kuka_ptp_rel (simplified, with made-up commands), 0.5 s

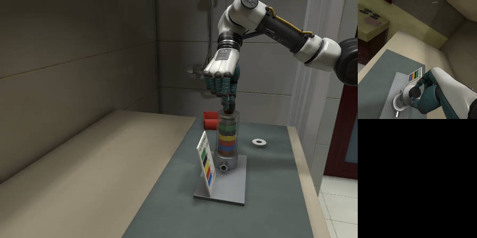R joints 50 21 68 53 -105 -50, 578 -293 202, -10 7 -99, 52 85 1, 14, tips 16 26 124, 15 65 125, 7 44 63, -10 42 56, -22 41 51. Torso joints 448. Base. Camera 718 346 410, -2 -93 -37, -100 2 -1

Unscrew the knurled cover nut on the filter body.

PTP_REL {A1 -4.31, A2 0.62, A3 7.42, A4 -1.93, A5 3.73, A6 10.33}
GRIP(12.1)
SET_thumb({thumb_x -0.9, thumb_y -9.7, thumb_z 1.9})
SET_index({index_x -1.8, index_y 12.8, index_z 3.0})
SET_ring({ring_x 1.3, ring_y -0.3, ring_z 0.4})
